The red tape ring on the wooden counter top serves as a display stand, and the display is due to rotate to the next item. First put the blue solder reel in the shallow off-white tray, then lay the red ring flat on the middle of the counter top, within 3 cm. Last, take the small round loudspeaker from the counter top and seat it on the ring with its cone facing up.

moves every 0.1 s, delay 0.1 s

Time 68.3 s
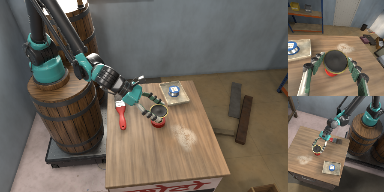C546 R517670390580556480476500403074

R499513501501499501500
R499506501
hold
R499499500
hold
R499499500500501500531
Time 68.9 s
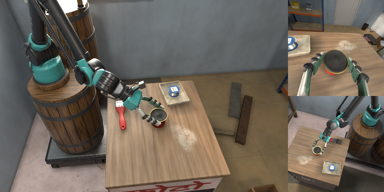C546 R517676390580557482477500403074

hold
hold
hold
hold
hold
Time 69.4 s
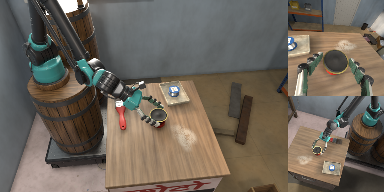C546 R517676390580557481477500403092

hold
hold
R498497501
R490489503
R480479505
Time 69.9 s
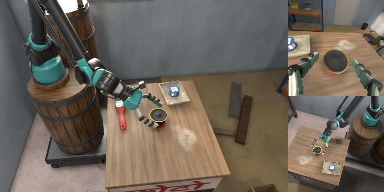C546 R516675390580557481477500403105

R471470507
R467465508
R468466508
R473471507
R481479505
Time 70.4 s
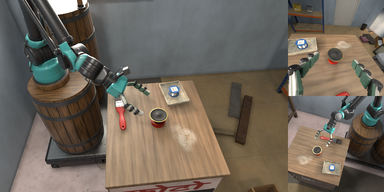C546 R500658394580557481477501403105

R488487503
R494494502
hold
hold
hold
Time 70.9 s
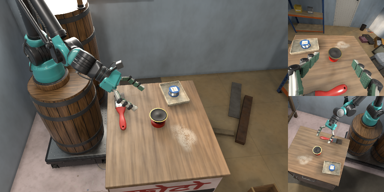C546 R496655395580557481476500403105

hold
hold
R500498501
hold
R500499501
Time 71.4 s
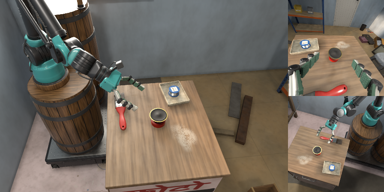C546 R496654395580557481476500403105

hold
hold
hold
hold
hold
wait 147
done
